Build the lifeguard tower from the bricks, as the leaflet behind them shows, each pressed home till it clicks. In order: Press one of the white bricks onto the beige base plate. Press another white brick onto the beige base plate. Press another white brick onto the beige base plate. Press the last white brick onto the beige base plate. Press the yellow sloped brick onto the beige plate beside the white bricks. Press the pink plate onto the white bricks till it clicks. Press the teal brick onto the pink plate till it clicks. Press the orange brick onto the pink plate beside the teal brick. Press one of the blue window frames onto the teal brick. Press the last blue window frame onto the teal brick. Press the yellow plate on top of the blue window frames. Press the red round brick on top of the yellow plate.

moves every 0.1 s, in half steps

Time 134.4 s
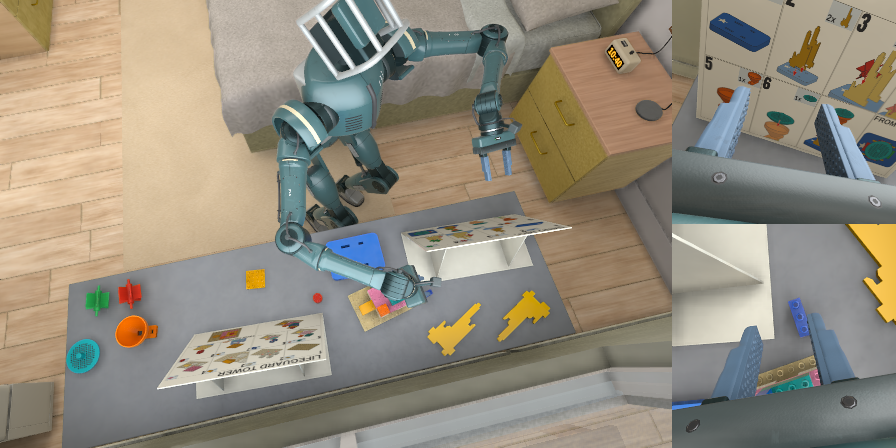C569 R560784305553584515527500404038e468747331 L616753381523557421404500471055e622734497

R526564493494480513500
R518546495495486508500
R511528498498492504500
R503514498
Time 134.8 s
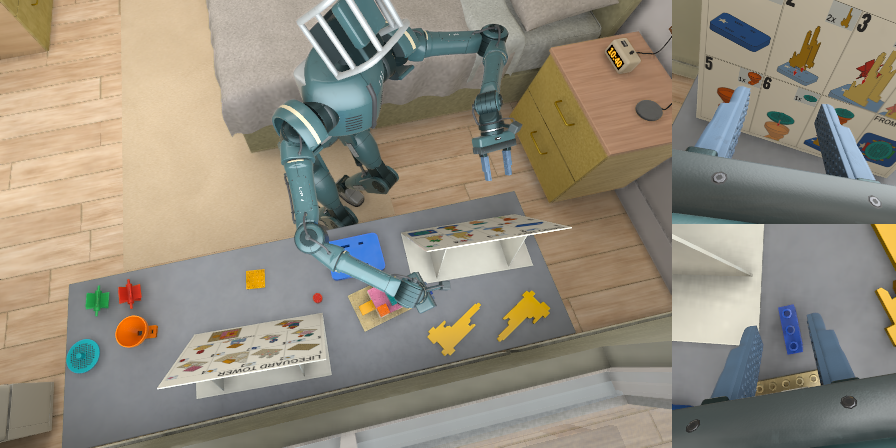C569 R566798304543588519540500409038e478750333 L616753381523557421404500472055e622734497

R502502499498500501500
hold
hold
R502514499
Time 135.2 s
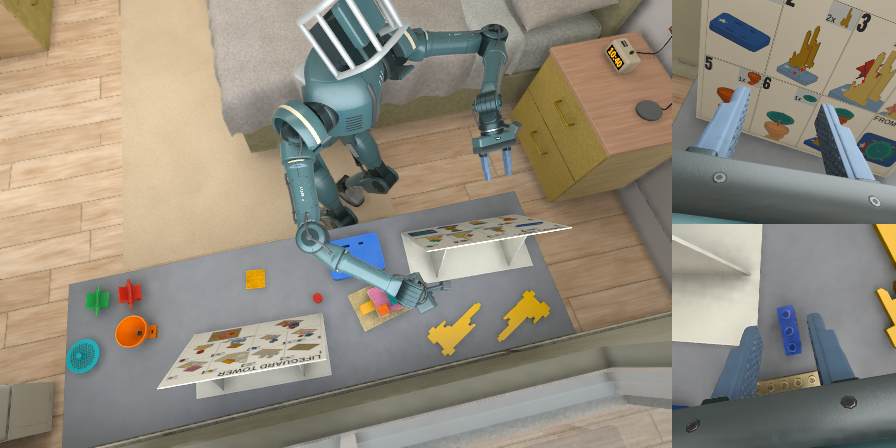C569 R566798304543588519540500409038e479750333 L616753381523557421404500472055e622734497

R504528500
R504538500
R502538499500502500500
R500532500
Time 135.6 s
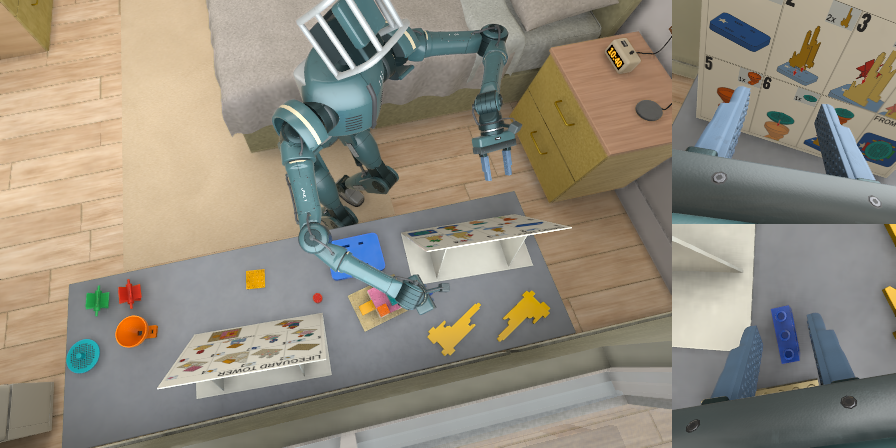C569 R567804304543588519540500408038e480753334 L616753381523557421404500472055e622734497

R500522500
R500512500
hold
hold
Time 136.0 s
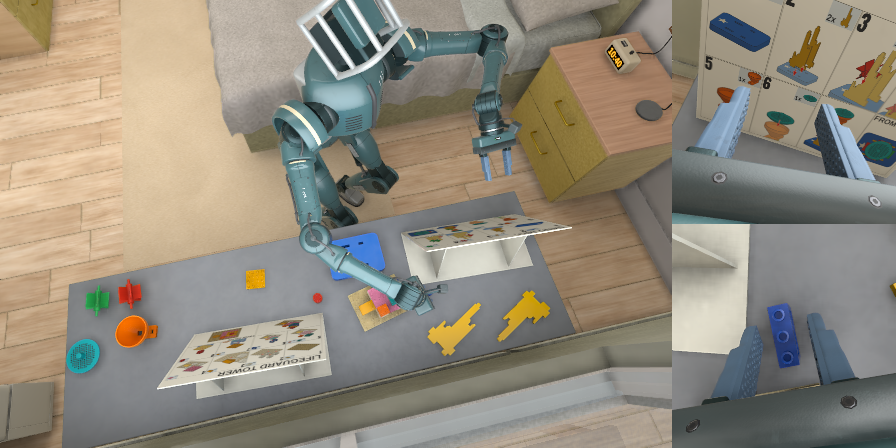C569 R567808304543588518540500408038e481754334 L616753381523557421404500472055e622734497

hold
R500498500500500500462
hold
R500500500
hold
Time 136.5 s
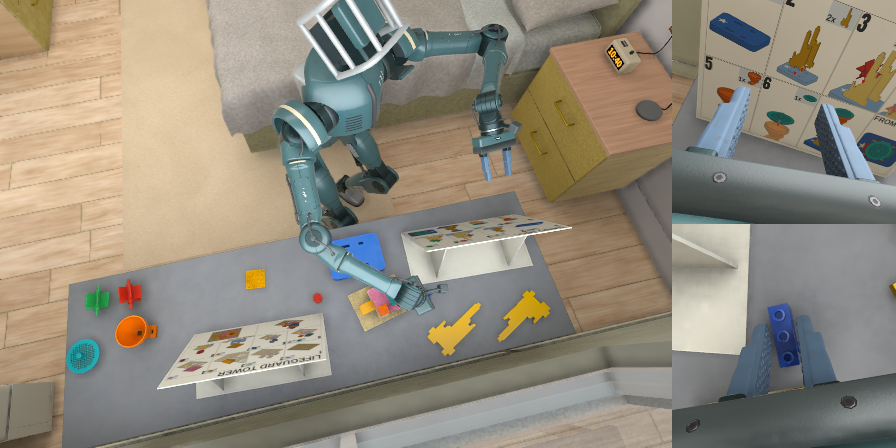C569 R567808304543588518540500408022e480754334 L616753381523557421404500472055e622734497

hold
hold
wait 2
R500490500
R498478501
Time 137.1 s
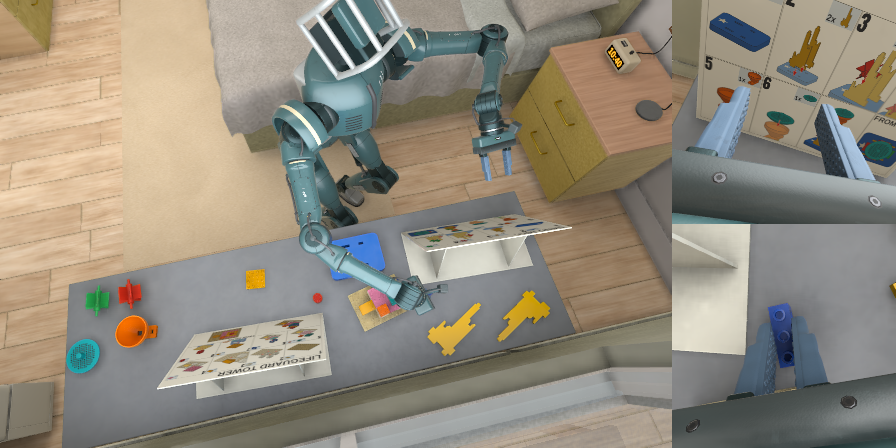C569 R567808304543588518540500408014e480754334 L616753381523557421404500472055e622734497

R494462499
R486450497
R470438493
R452434488502498499500
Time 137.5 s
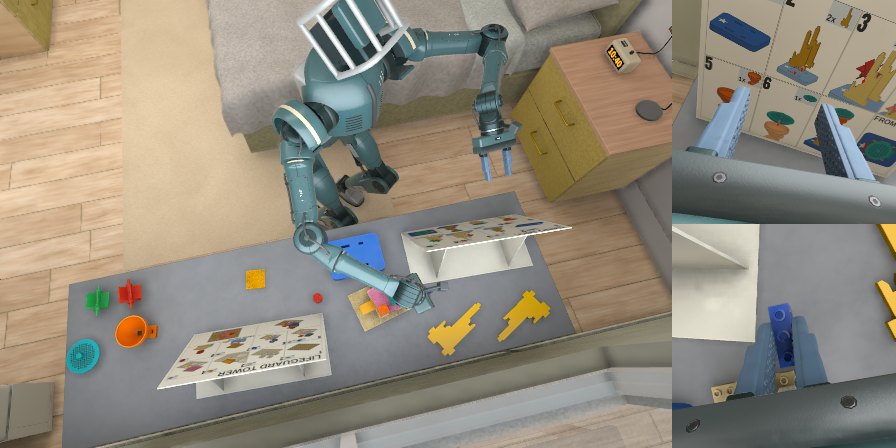C569 R563797303543588518540500408014e476749333 L617753381523557421404500472055e622734497

R435434484
R424442484501496502500
R427468485
R440496488
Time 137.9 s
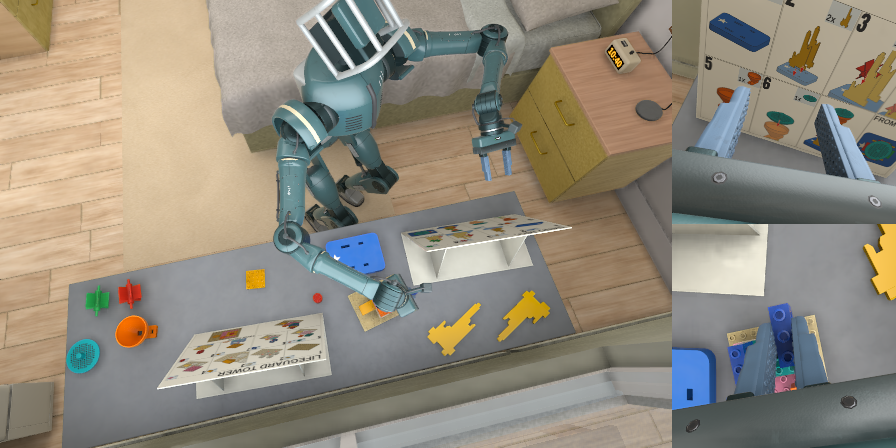C569 R550786300543588519541500409014e463745331 L616753381523557421404500472055e622734497

R467520493
R489526498
R500518500500498500500
hold
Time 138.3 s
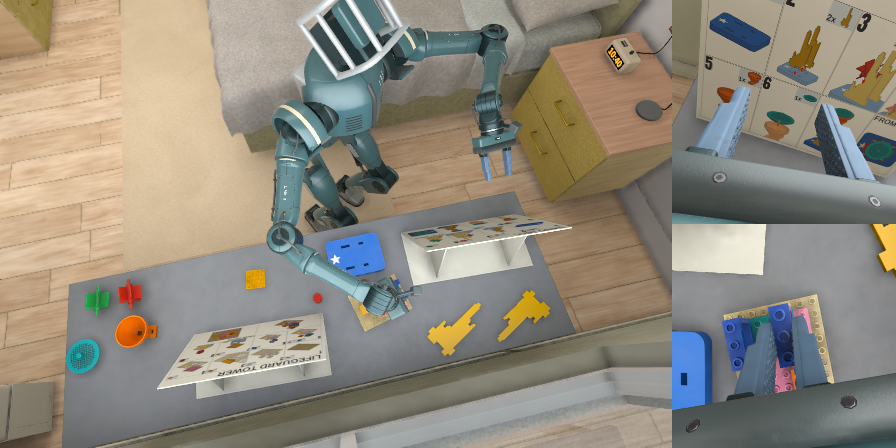C569 R544789299542588520542500409014e460746331 L617753381523557421404500472055e622734497

hold
hold
R500506500500502500500
R498512501
R498516501
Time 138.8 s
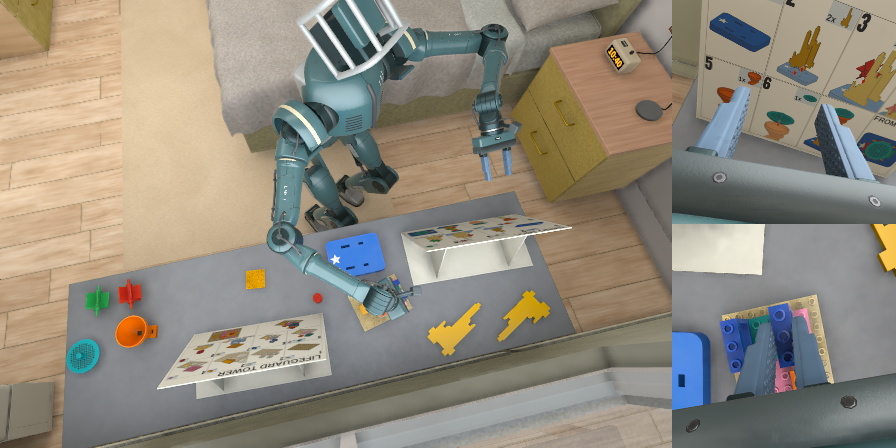C569 R544790299543588520542500409014e460747332 L616753381523557421404500472055e622734497

R500516500
R501512502
R500506500
R500502500
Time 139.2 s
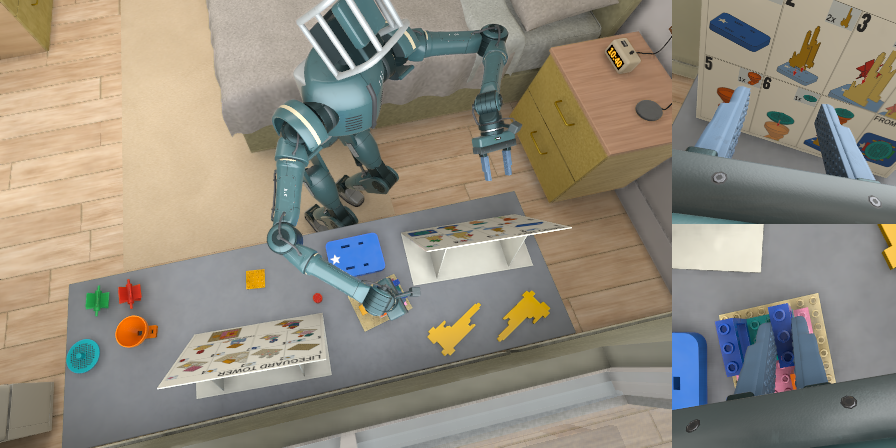C569 R544793299543588520542500409014e460748332 L616753381523557421404500472055e622734497

hold
hold
R500504500
R500510500
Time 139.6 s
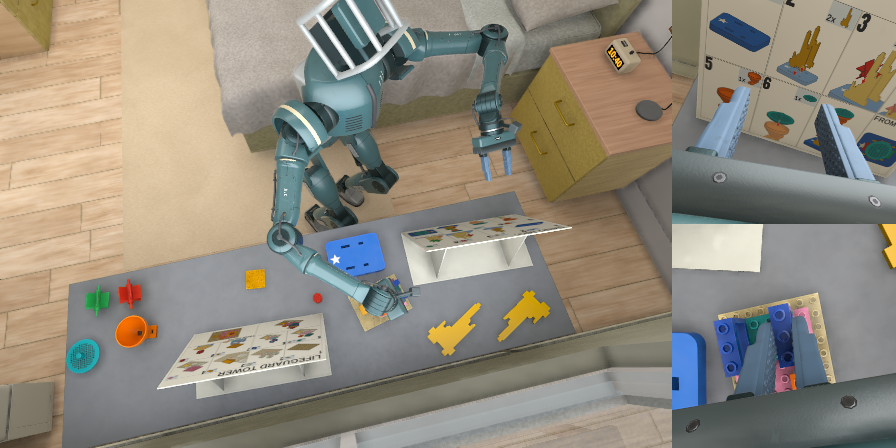C569 R544794299543588520542500409014e460748332 L616753381523557421404500472055e622734497

R500512500
R500512500
R498520501501500502500
R496528500502500503500
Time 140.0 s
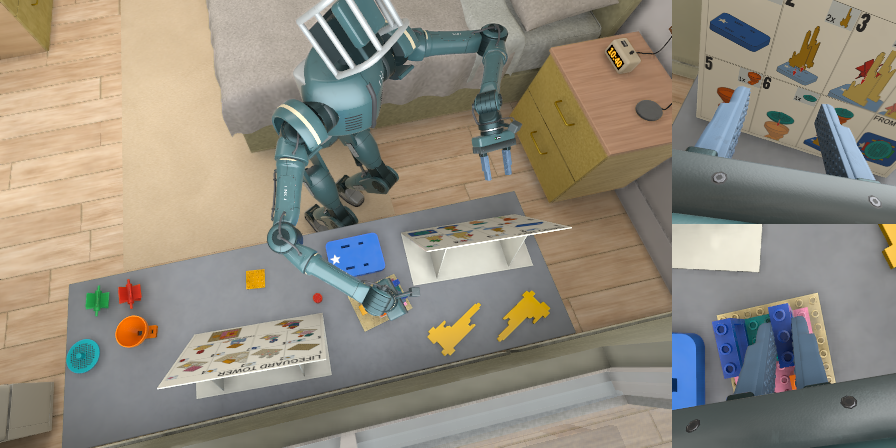C569 R544794299543588519541500409014e460748332 L616753381523557421404500472055e622734497

R494534502
R494540502502500506500
hold
R497532502
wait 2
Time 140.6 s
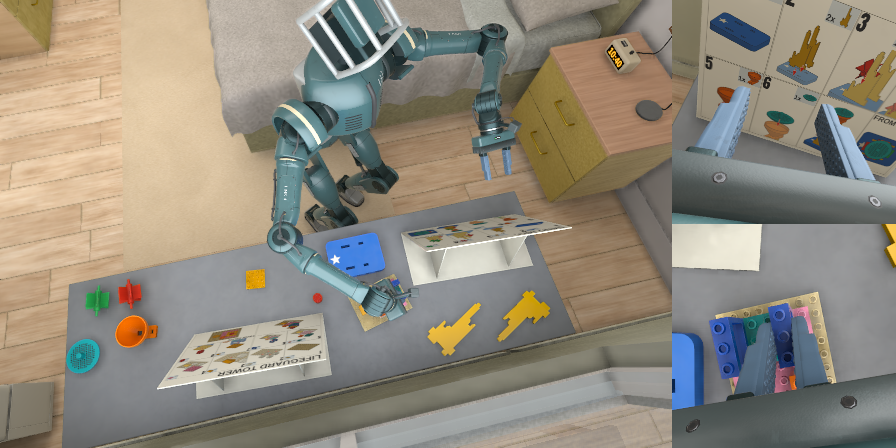C569 R544795299543588520541500409014e460749332 L616753382523557421404500472055e622734497

R498516501500500504510
R500504500499500503508
R502498499500500500500
R502490499
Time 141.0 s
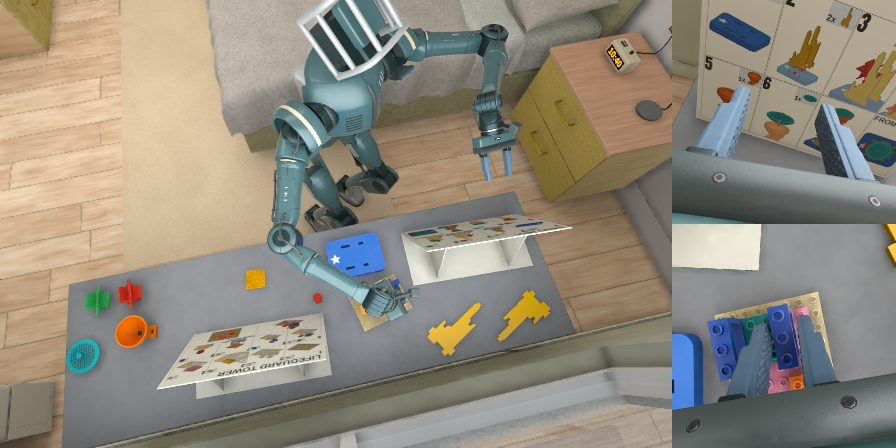C569 R544796299543588520542500409022e460749332 L616753381523557421404500472055e622734497

hold
hold
hold
hold
hold
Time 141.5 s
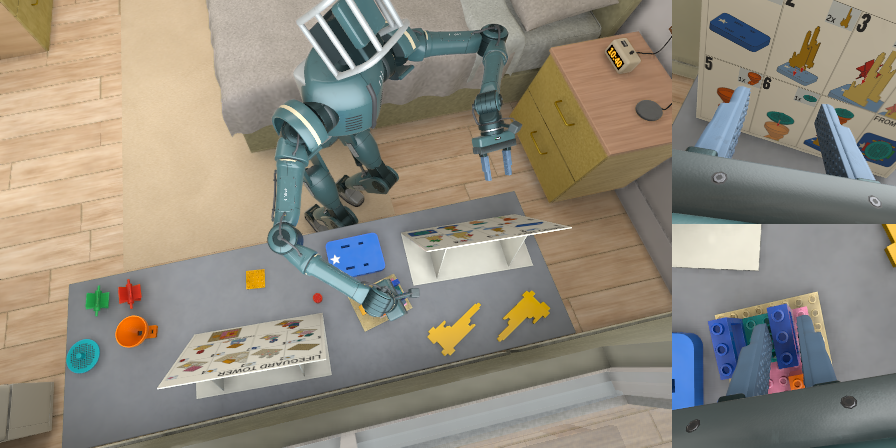C569 R544795299543588520542500409022e460749332 L616753381523557421404500472055e622734497

Re502514503
Re506528506
R501500502e507532507
Re510532508
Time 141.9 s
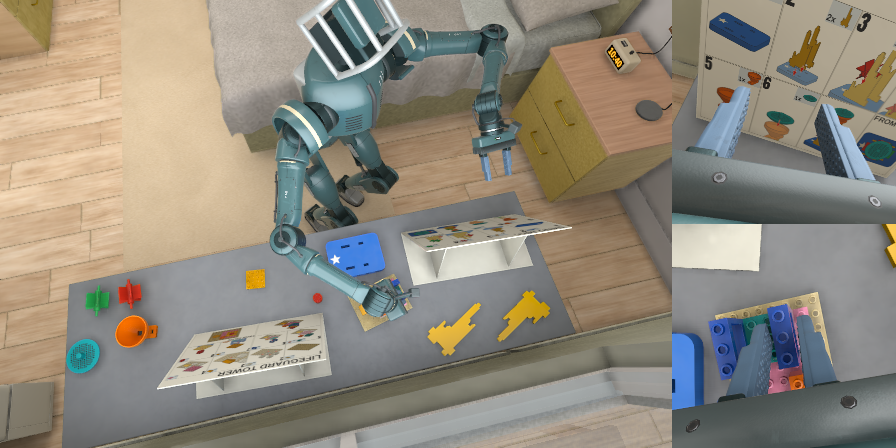C569 R544795299543588520542500409022e461753333 L616753381523557421404500472055e622734497

Re511532510
Re513532509
Re514532510
Re513524509
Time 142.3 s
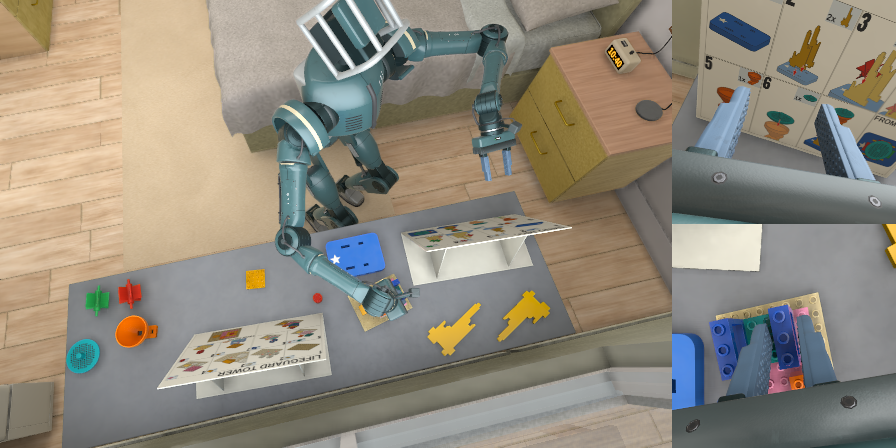C569 R544795299543588520542501409022e463760335 L616753381523557421404500472055e622734497

hold
hold
hold
hold
R499490498
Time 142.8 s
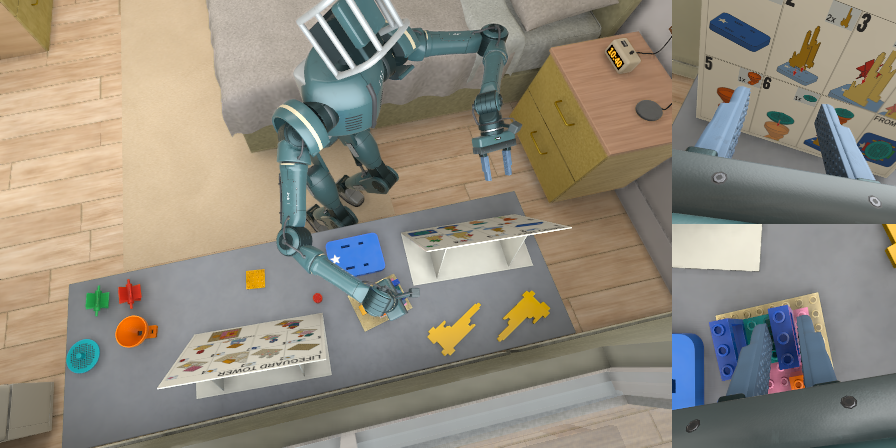C569 R544795299543588520542500409022e464761335 L616753381523557421404500472055e622734497

R499478498
R497470499501502497500
R494470499503504493500
R485482495506506487500
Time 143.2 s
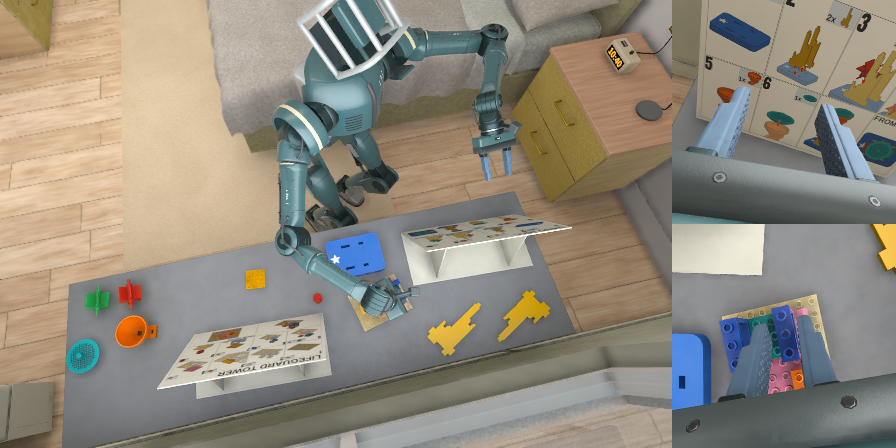C569 R543790299545587520540500408022e463760335 L616753381523557421404500472055e622734497

R480496494509510480500
R485502495506508484500
hold
R500500500
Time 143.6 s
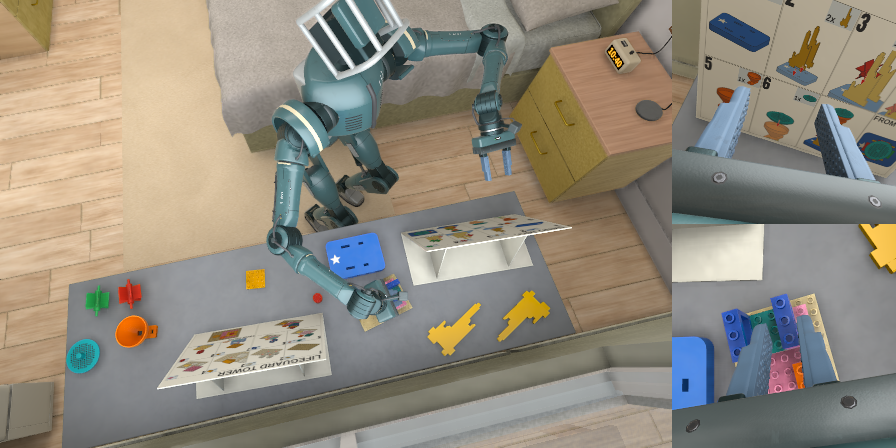C569 R540789298555581521536500407022e457762336 L616753381523557421404500472055e622734497

hold
hold
hold
R487506494504506488540
R472510489510514475540
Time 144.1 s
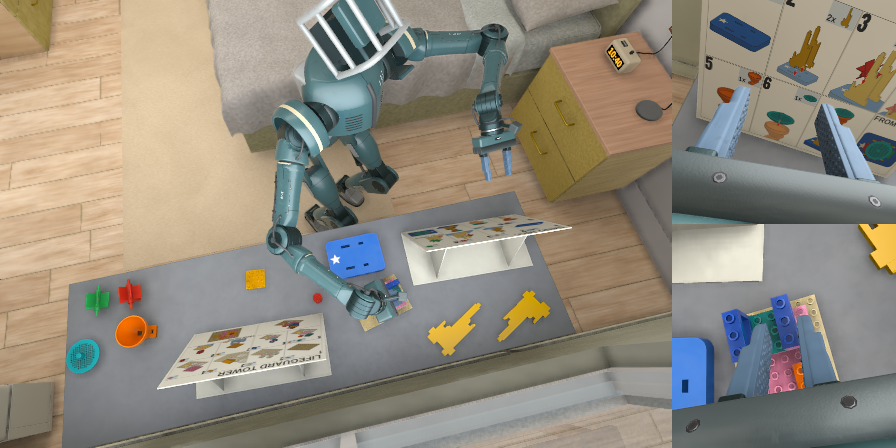C569 R539790298557579521534500406023e455762337 L617753381523557421404500472055e622734497

R462510489511518469540
R459506488507522470540
R453504489506526475540
R449502490505530478536e421506536
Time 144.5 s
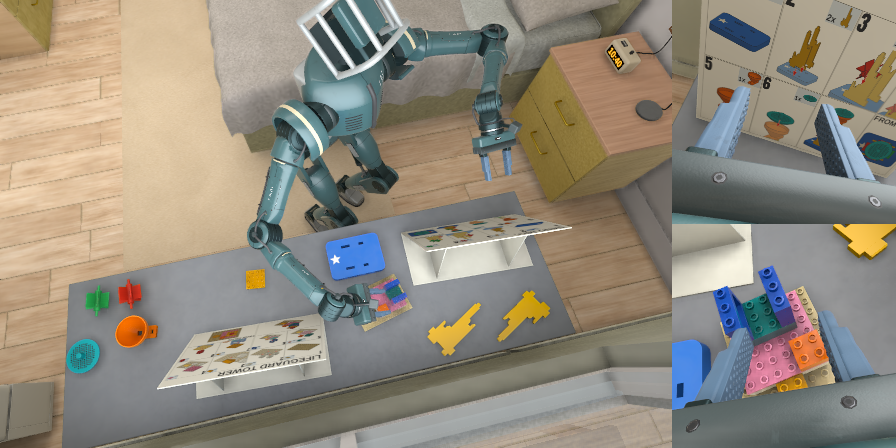C569 R530791295576564514519500402059e439766342 L616753381523557421404500472055e622734497

R449498490504530483500
R449496490501530490500
R452496492500530493500
R456496495501528494500
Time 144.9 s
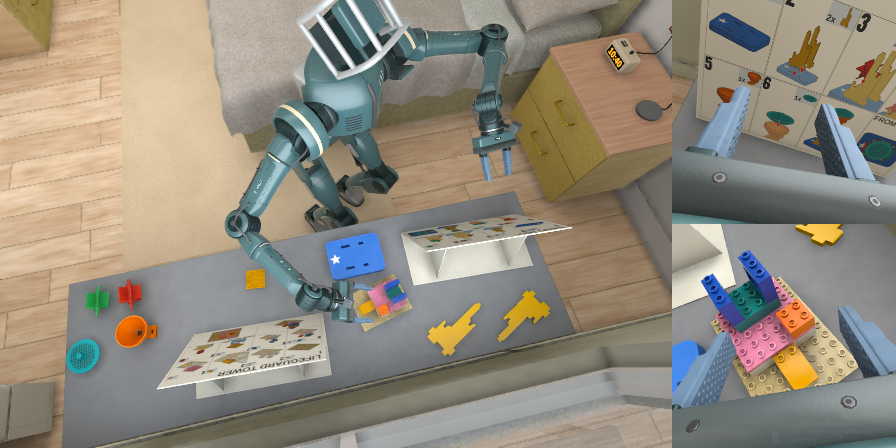C569 R520790293583556496496500400086e423762350 L616753381523557421404500472055e622734497

R461496494501524497500
R464496495499522498500
R463498497500524500500
R460498500500526500500
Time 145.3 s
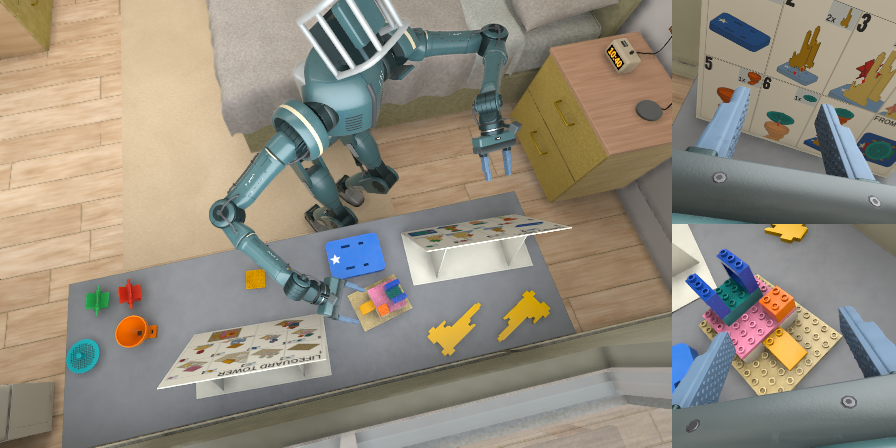C569 R512789292582555481478500403086e413756355 L616753381523557421404500472055e622734497

R452496499500528500500
R445498499501530502500
R437500502501534502500
R432502508501536502500
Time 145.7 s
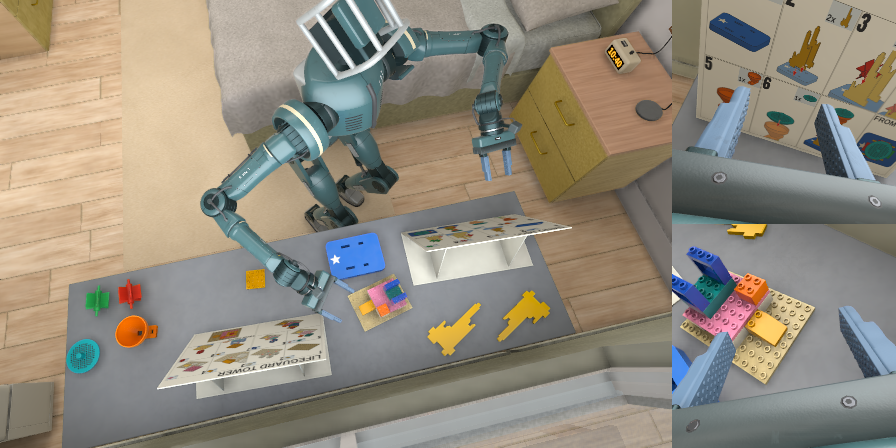C569 R500788292575555463456500410086e406758365 L616753381523557421404500472055e622734497

R426504514502536503500
R419508518503536505500
R415514526503536505500e483550589
R409520532505536504500e495562598
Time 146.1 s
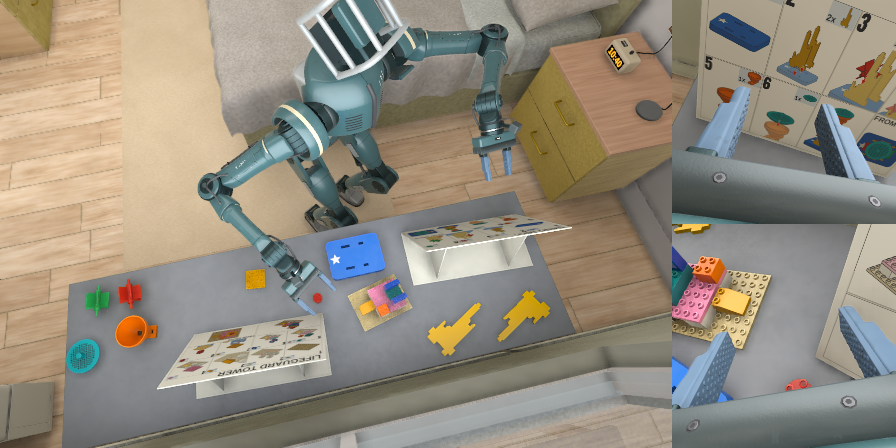C569 R483790296561558446434500425086e400766383 L616753381523557421404500472055e622734497

R406526538508536505500e499552600
R405530544509534506500e509548601
R405530544509534506500e515544599
R404530542509534506500e527544594
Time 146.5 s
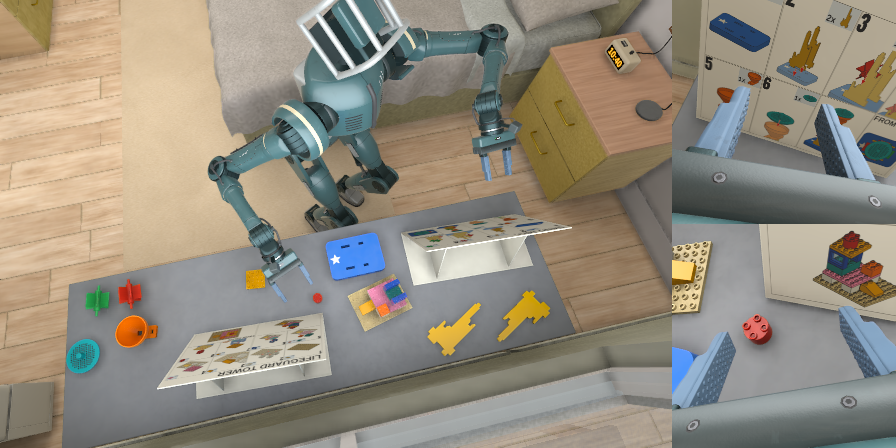C569 R464795304545562436418500443086e401776405 L616753381523557421404500472055e622734497

R403530540508534505500e526532585
R404526535507534503500e519516575
R404522528507536503500
R410516522504536502500
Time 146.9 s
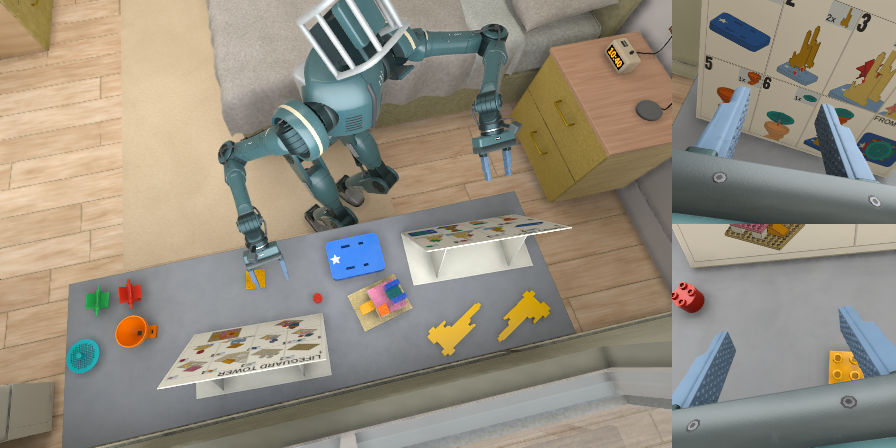C569 R440801313523567430405500469086e406781422 L616753381523557421404500472055e622734497

R423512520503530501500e534524542
R438508522501524502500e539528535
R453508520500518500500
R470504517500512500500
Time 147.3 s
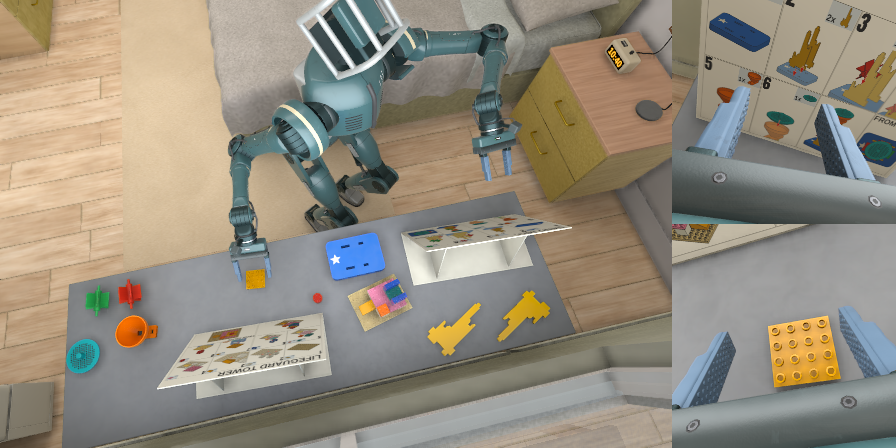C569 R426803317509568427401500488086e412785430 L616753381523557421404500472055e622734497

R485502510500506500500
hold
hold
hold
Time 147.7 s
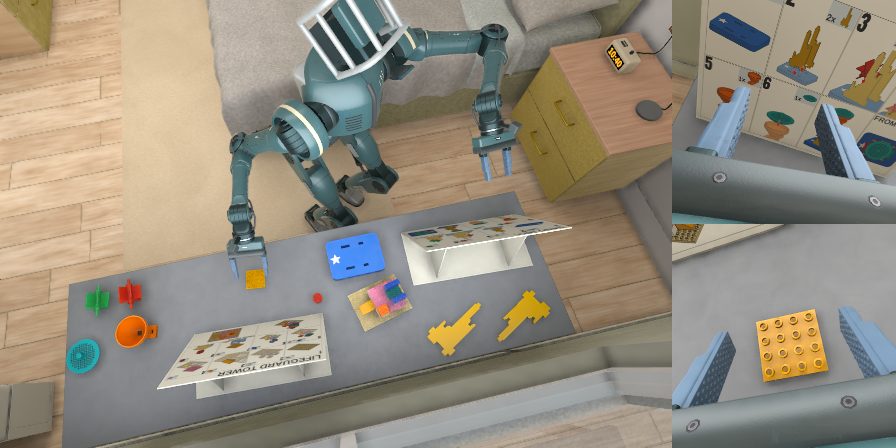C569 R424803319507568427400500491086e413785432 L616753381523557421404500472055e622734497

R501514494501500502500
R502528492
R503536493
R503538498503500501500
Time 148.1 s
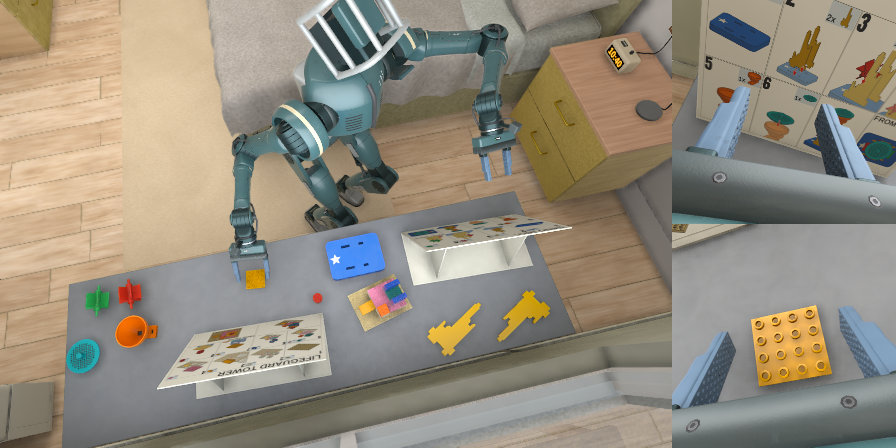C569 R424809317506568427400499491086e414787431 L616753381523557421404500472055e622734497

R502532499
R502524499500500500500
R500512500
hold
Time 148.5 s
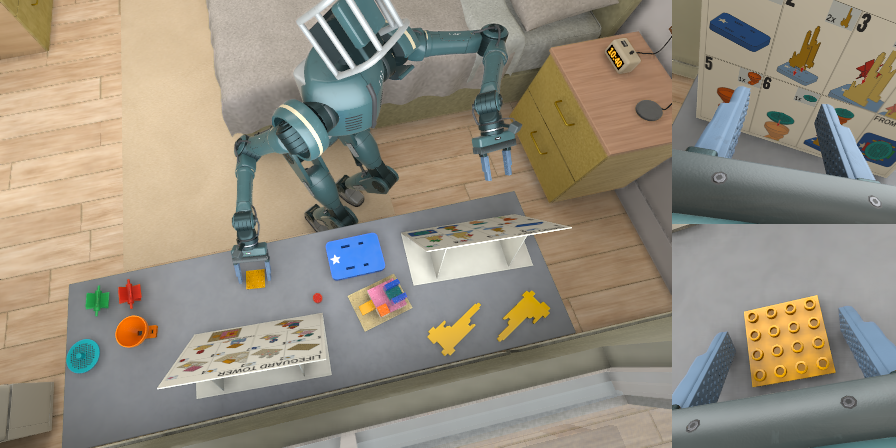C569 R424814317506569428400499491086e416788431 L616753381523557421404500472055e622734497

hold
R500500500500500500464
hold
hold
hold
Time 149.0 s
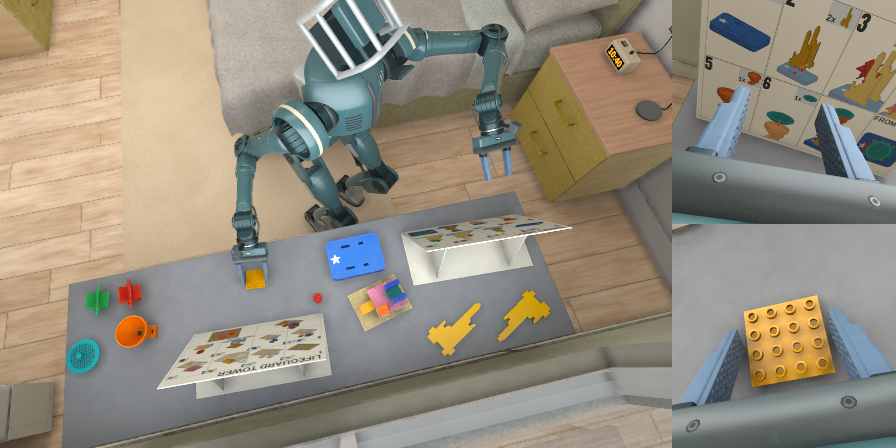C569 R424814317506569428400499491065e416788431 L616753381523557421404500472055e622734497

hold
hold
hold
hold
R500490500
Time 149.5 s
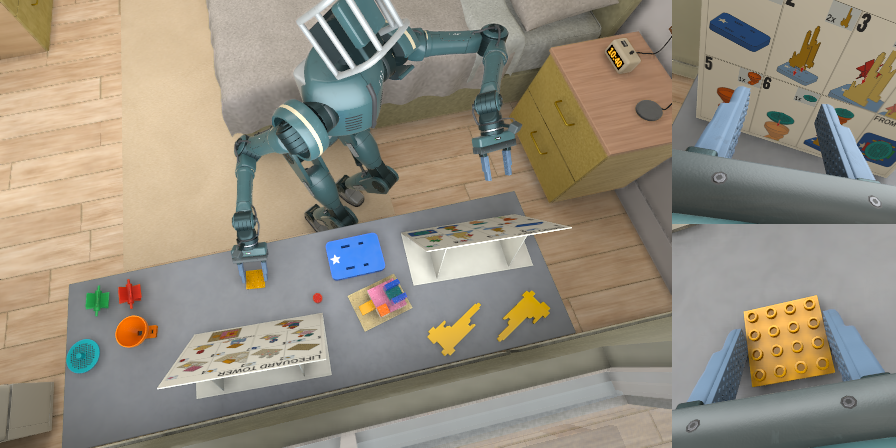C569 R424814317506569428400499491062e416788431 L616753381523557421404500472055e622734497

R502478499
R507464496
R517458489500504500500
R538456478503508501500
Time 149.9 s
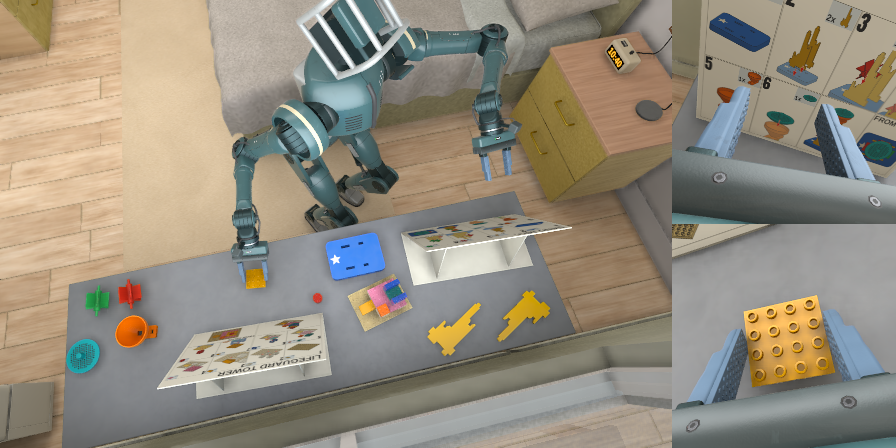C569 R427806316505569428400499493062e415788429 L616753381523557421404500472055e622734497

R559460465504508500500
R574462456506506501500
R580468451507500500500
R577480454510484501500e488492399
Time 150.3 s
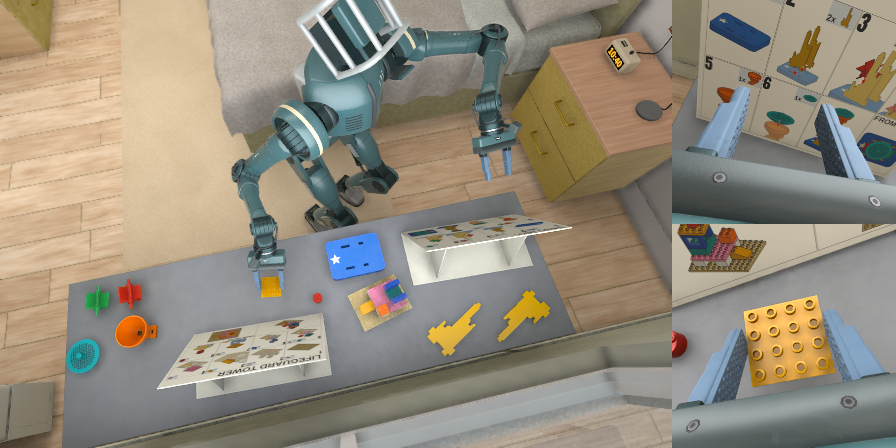C569 R441799307503572430400499496062e415792409 L616753381523557421404500471055e622734497

R571492460510470501500e483480416
R576486473510464501500e486476426
R585468489510466501500e492474424
R591452502508470502500e496470419
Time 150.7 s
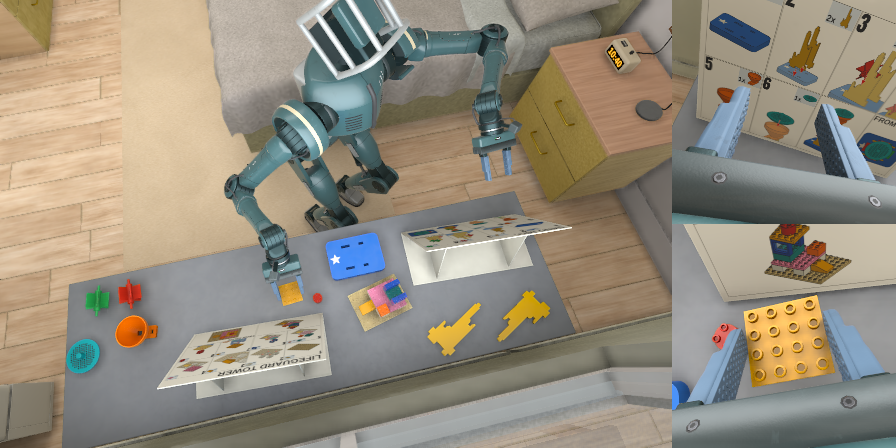C569 R461793301519578440405499470062e412787391 L616753381523557421404500471055e622734497

R592444510506476501500
R592442515506480501500
R592440515504484500500
R592444515503490501500
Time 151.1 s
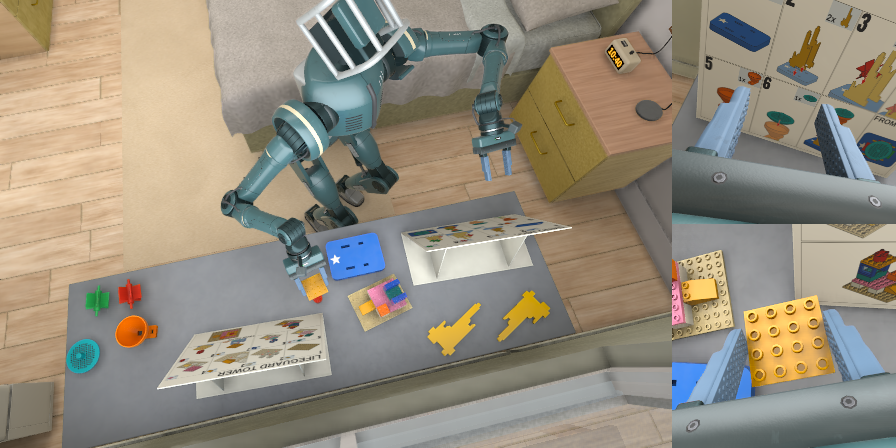C569 R481781304525580445410500457062e414779372 L616753381523557421404500471055e622734497

R592450515
R585458510502500499500
R574466508502504499500
R558476506e514422444
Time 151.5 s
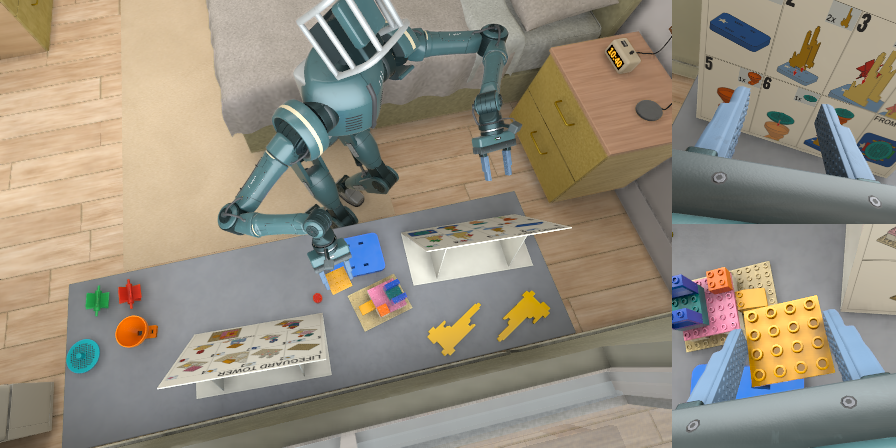C569 R496773307524581446409499458062e419763354 L616753381523557421404500471055e622734497

R547482503499504498500
R540486503501506497500
R535488504501506497500
R539488501499506498500
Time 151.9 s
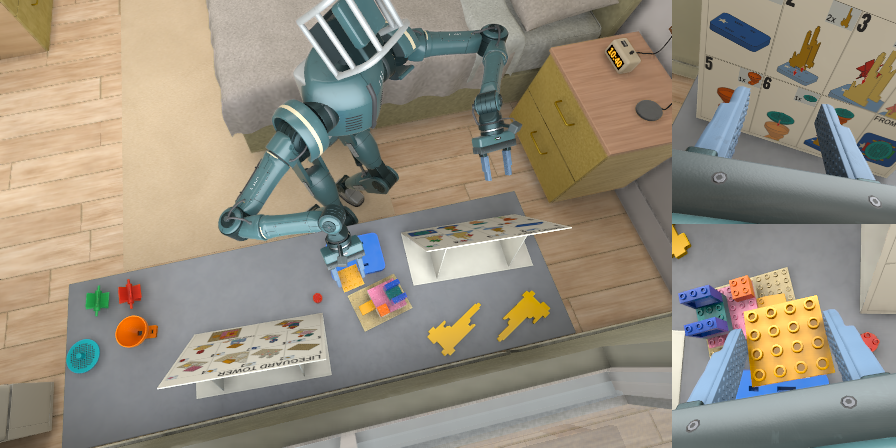C569 R506769307522580444407500463062e423753346 L616753381523557421404500471055e622734497

R546486502497508499500
R566484503497510499500e595534463
R584484501496512498500e605512460
R598494497491508496500e599494466
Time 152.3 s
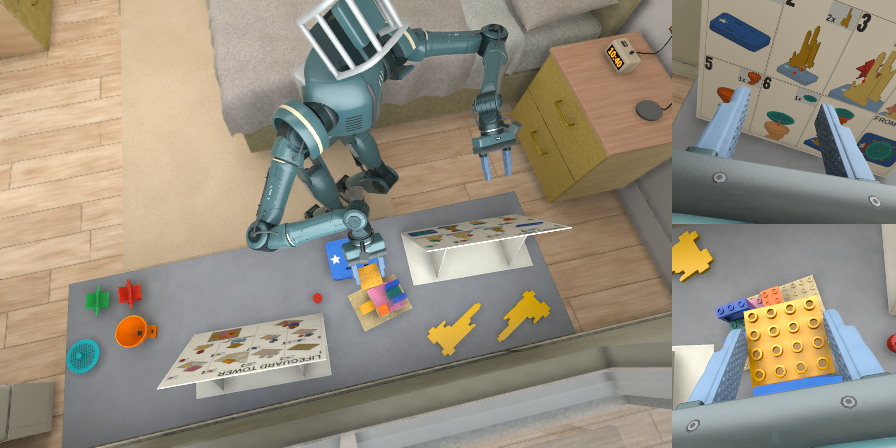C569 R521766308518579441404500471062e442759338 L616753381523557422404500471055e622734497

R598512490488502496500e577486475
R581540482485490495500e534492490
R558560475483482492500e498508504
R537568479486480492500
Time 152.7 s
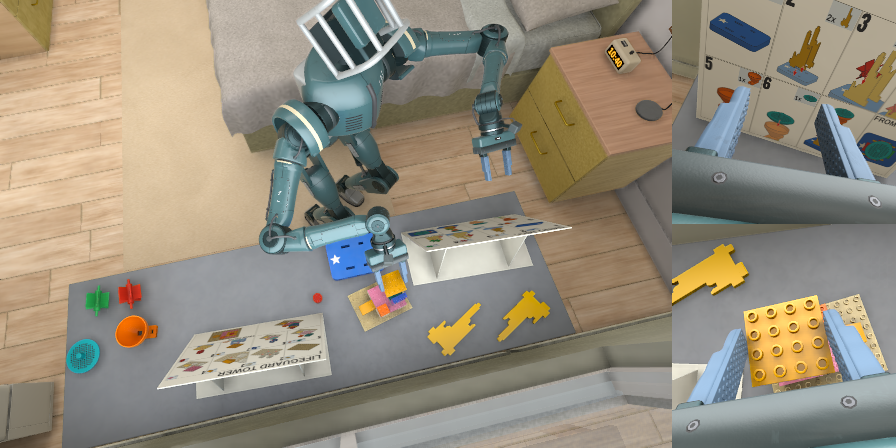C569 R536774304524572435406500466062e452758336 L616753381523557421404500472055e622734497

R524562485490484495500
R512550493
R503536498
R500518500
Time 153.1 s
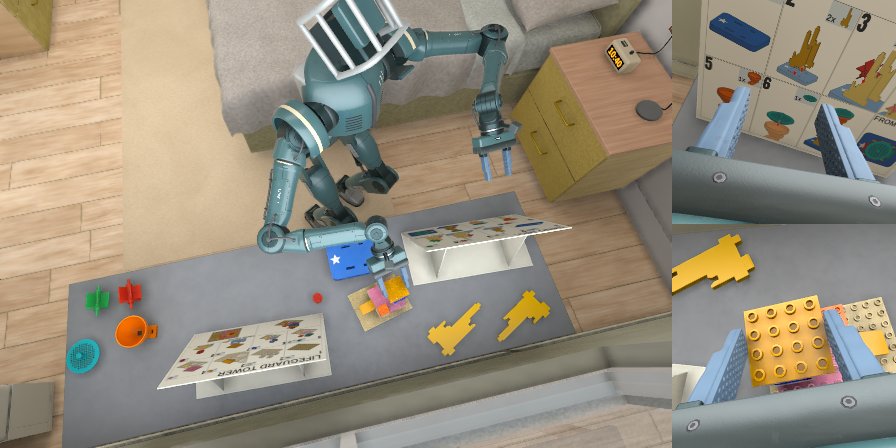C569 R539785302530568433409500459062e449762337 L616753381523557421404500472055e622734497

hold
hold
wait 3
R497500499
hold
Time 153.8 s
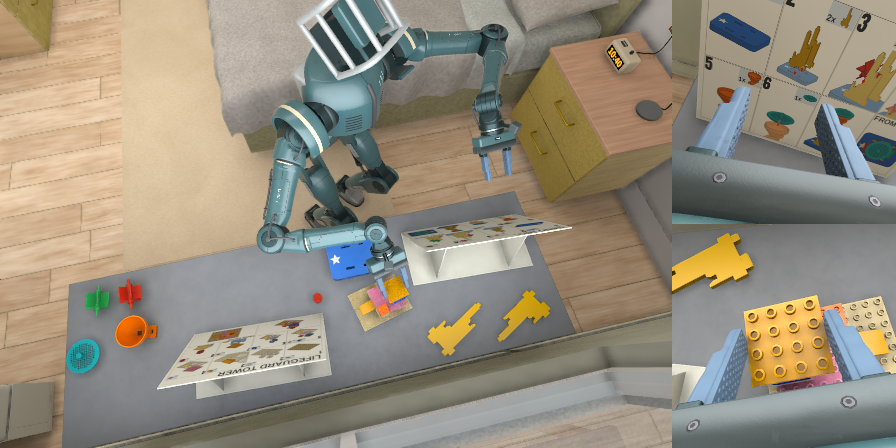C569 R539785302530568433409500459062e449762338 L616753381523557421404500472055e622734497

R500500500
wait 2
R499508498500498500500
R501514497
R501518497502498499500
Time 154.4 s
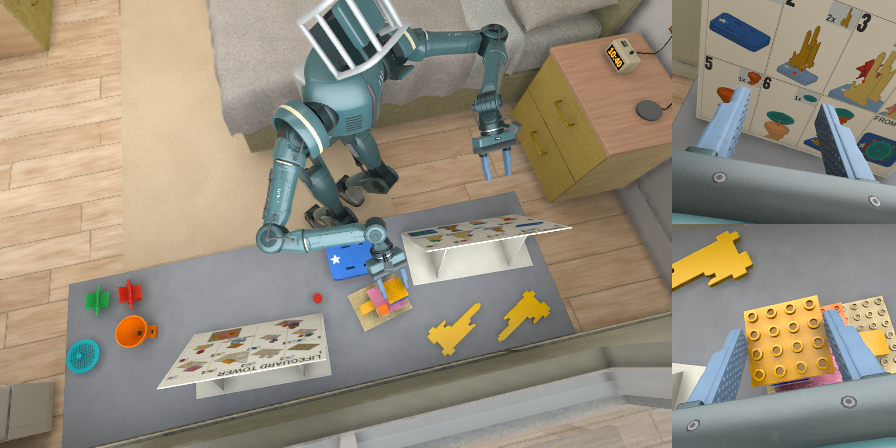C569 R539787301530568433409500458062e449762338 L616753381523557421404500472055e622734497

R500516500
R500512500
R500506500
R500504500
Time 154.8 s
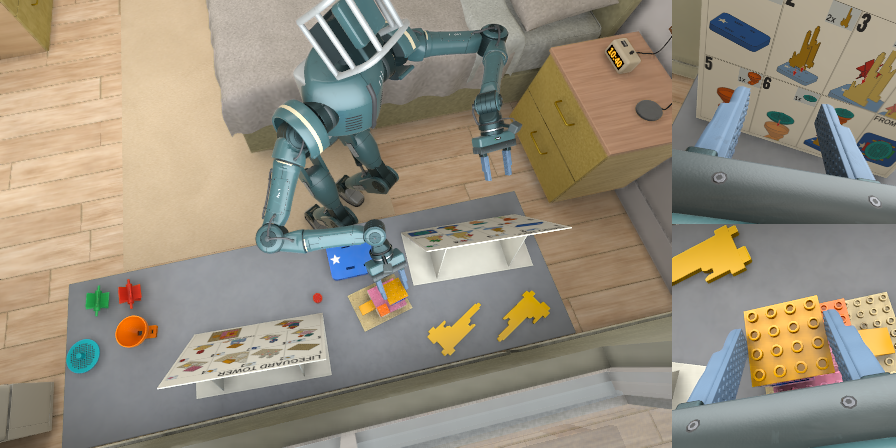C569 R539789301531569434409501458062e448763338 L616753381523557421404500472055e622734497

hold
hold
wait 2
R500502500498502501500
R500504500
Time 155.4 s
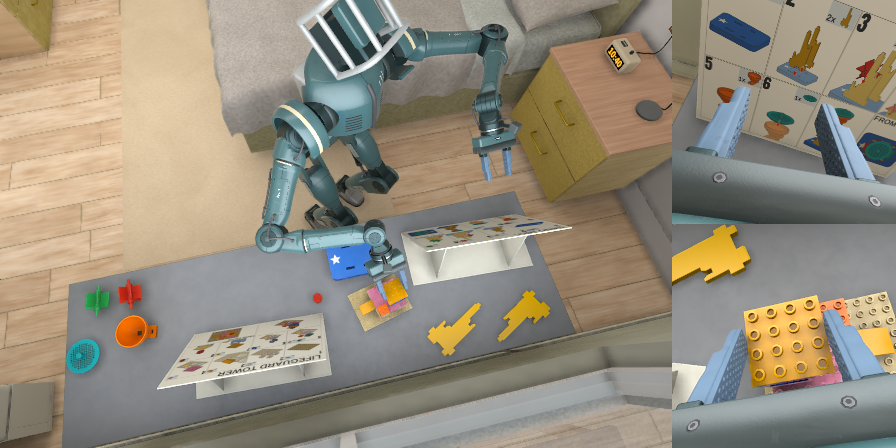C569 R539790301530568434409500458062e448763338 L616753381523557421404500472055e622734497

R500506500
R500508500
R500512500
R498518501504500502500
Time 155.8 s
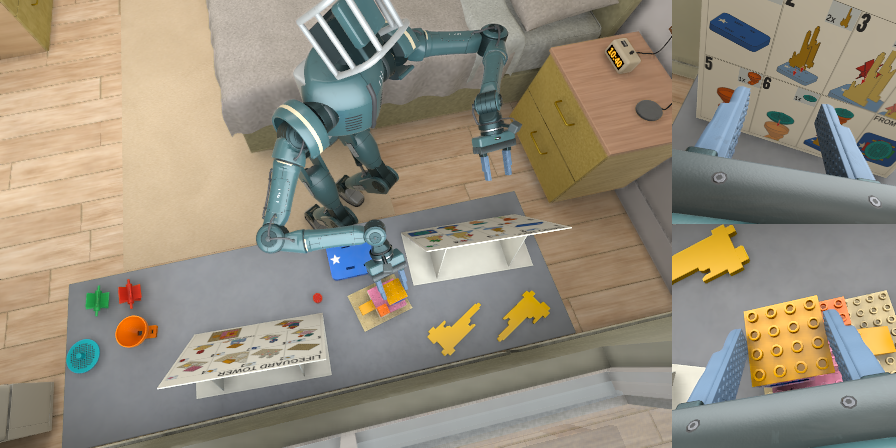C569 R539790301530568433409500459062e448764338 L616753381523557421404500472055e622734497

R497528502505500504500
R497536502506500506500
R495542503507500507500
R495540503
